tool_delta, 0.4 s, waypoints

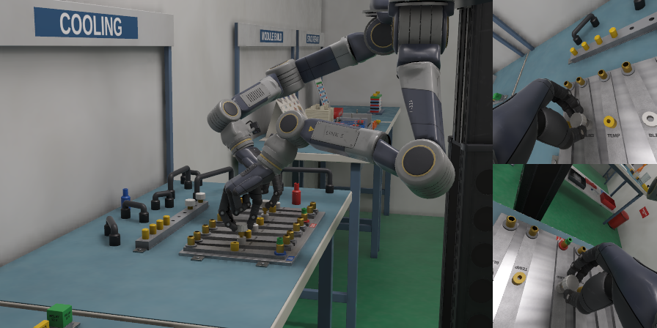R 46 378 1590, 0 100 0, 83 0 -56, 18, tips 15 30 124, 23 64 125, 5 62 125, -10 43 56, -22 42 51. L -10 379 1390, -1 100 0, 99 1 14, 18, tips 15 -29 125, 24 -62 126, 6 -64 126, -10 -43 56, -22 -42 51. Base. Camera 440, 0 18 98, 100 0 0

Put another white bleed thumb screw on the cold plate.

R500500505500500500485t502521493i498488496m500490496r500500500l500500500 L500500501500500500485t501482495i499508498m500509497r500500500l501501500 B500500500
